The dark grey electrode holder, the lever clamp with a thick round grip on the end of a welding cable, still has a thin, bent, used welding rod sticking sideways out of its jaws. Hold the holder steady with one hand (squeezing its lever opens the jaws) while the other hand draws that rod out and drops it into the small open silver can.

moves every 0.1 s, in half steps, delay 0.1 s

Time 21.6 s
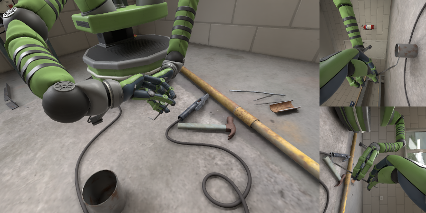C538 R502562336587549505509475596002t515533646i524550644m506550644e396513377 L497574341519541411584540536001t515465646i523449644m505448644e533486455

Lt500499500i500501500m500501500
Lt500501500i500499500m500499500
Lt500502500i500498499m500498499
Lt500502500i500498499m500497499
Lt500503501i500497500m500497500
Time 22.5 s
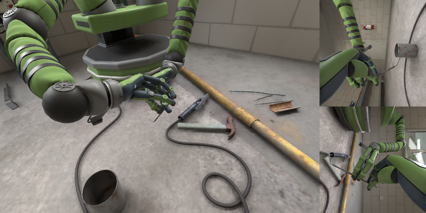C538 R502562336587549505509475596002t515533646i523549644m506550644e396513377 L497574341519541411584540536017t515473646i523441644m506441643e533486455

L493492507t500507500i500496500m500496500
L484484519t500512500i500490500m501491500
R495498496497504500500 L481472543t500510500i500491500
R485498486496508501500 L487466572
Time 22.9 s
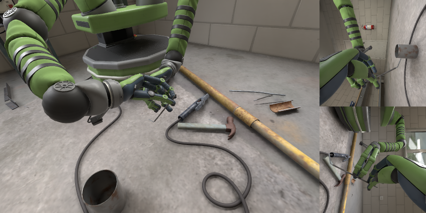C538 R502562336587549505509475596002t515533646i523549644m506550644e396513377 L495573343519541411584540536033t515483647i523435644m506435644e533485455

R467498470490516500500 L500464598m500498500
R448498451486524500500 L510466612
R432500438478530501500 L516472606
R426500430477534502500 L517480586
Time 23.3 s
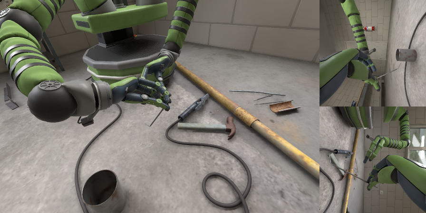C538 R497562330587549494518480596002t515533646i523549644m506550644e391513378 L495567358519541411584540536040t515486647i523431644m506432644e540475457

R421500426474536501500 L511488558
R420500424476536500500
R419500423476538500500 L502496513
R420500421476538500500
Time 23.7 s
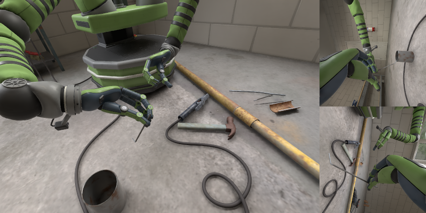C538 R484563316583547470537493593002t515533646i523549644m506550644e378512381 L497566367519541411584540536040t515487647i523431644m506431644e546471460

R422500423474538501500
R422502423474538501500
R424502424475536503500
R427502427477536502500
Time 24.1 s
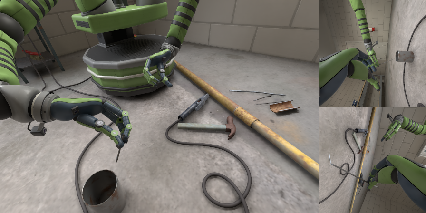C538 R471563301574541447556506583002t515533646i523549644m506550644e368513386 L497566368519541411584540536040t515487647i523431644m506431644e546470460

R435502436480530502500
R450500450483524500500
R467500467488516501500
R483498483
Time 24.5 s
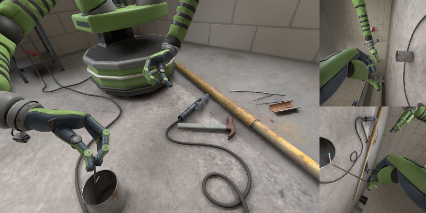C538 R460564290564535431569515571002t515533646i523549644m506550644e364515389 L497566368519541411584540536040t515487647i523431644m506431644e546470460

hold
hold
hold
hold
R500512503
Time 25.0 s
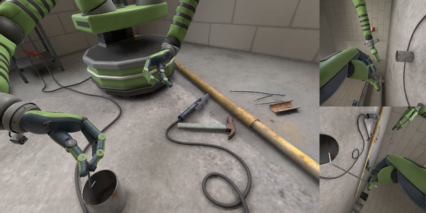C538 R458564288562534429571516569002t515533646i523549644m506550644e363515390 L497566368519541411584540536040t515487647i523431644m506431644e546470460

R498528504
R496552508
R494568509
R495580511
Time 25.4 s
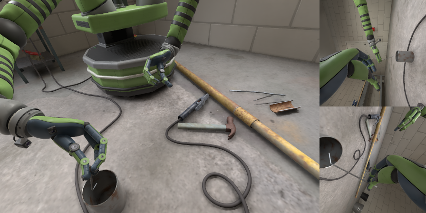C538 R458569289562534429570516569002t515533646i523549644m506550644e364517390 L497566368519541411584540536040t515487647i523431644m506431644e546470460

R494584509
R495584511t502508500
R494582512
R494568509500502500500
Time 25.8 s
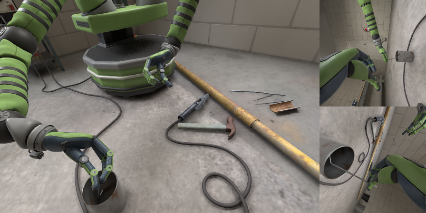C538 R457583290562534429570516569002t516533647i523549644m506550644e369524392 L497566368519541411584540536040t515487647i523431644m506431644e546470460

R496552508t501506499i499496498m500498499
R498530504t500502500i500499500m500499500
Rt500499500i500501500m500501500
Ri500501500m500502500
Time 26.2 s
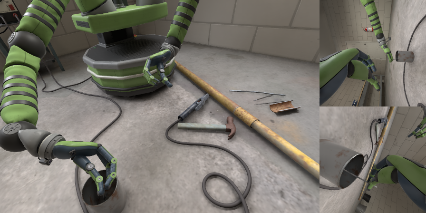C538 R456592291561534429571516569003t516532646i524550644m506550644e374529394 L497566368519541411584540536040t515487647i523431644m506431644e546470460

Rt500498501i500502500m500502500
Rt500498501i500502500m500503500
Rt500494501i500507500m500506500
Rt500495500m500505500
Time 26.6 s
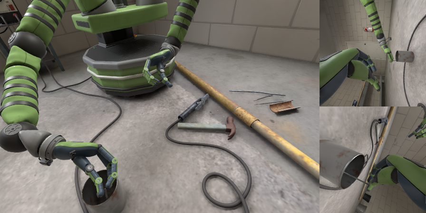C538 R456592291561534429571516569008t516530647i524552644m506553644e374529394 L497566368519541411584540536040t515487647i523431644m506431644e546470460

Rt500496499i500504500
hold
hold
hold
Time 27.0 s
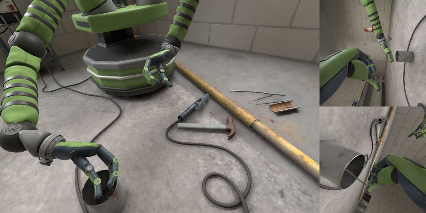C538 R456592291561534429571516569018t515525647i524558644m506558644e374529394 L497566368519541411584540536040t515487647i523431644m506431644e546470460

hold
R492486506t499494500i499505500m500505500
R480474509t499488500i499511500m500511500
R463454516
R452436522
R440420525
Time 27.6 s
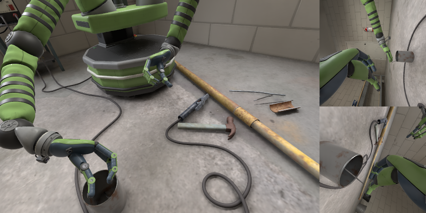C538 R454589292561534428571516568036t514515647i523567644m506567644e370528395 L497566368519541411584540536040t515487647i523431644m506431644e546470460

R436412528
R438410526
R444416525
R456430521
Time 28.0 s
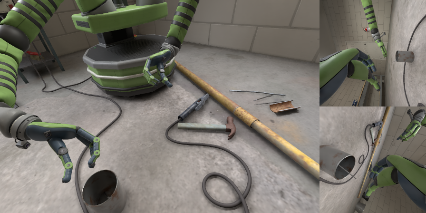C538 R443576296561534428571516568040t514513647i523569644m506568644e355522400 L497566368519541411584540536040t515487647i523431644m506431644e546470460

R467448516
R482468510
hold
hold
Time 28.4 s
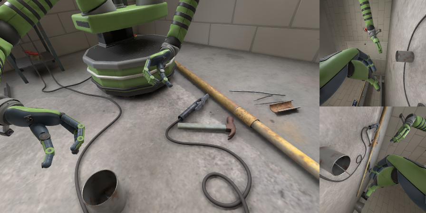C538 R437567299561534428571516568040t514513647i523569644m506568644e347517403 L497566368519541411584540536040t515487647i523431644m506431644e546470460

hold
hold
hold
hold
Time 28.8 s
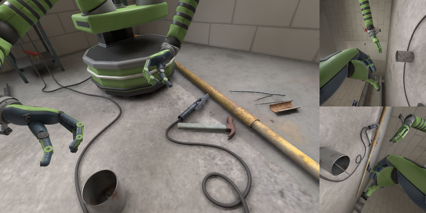C538 R437566299561534429571516569040t514513647i523569644m506568644e347517403 L497566368519541411584540536040t515487647i523431644m506431644e546470460

hold
hold
hold
hold
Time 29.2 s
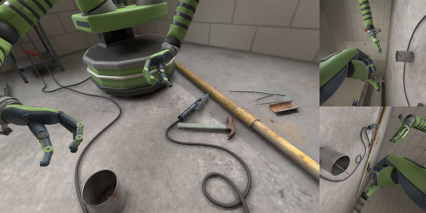C538 R437566299561534429571516569040t514513647i523569644m506568644e347517403 L497566368519541411584540536040t515487647i523431644m506431644e546470460

done
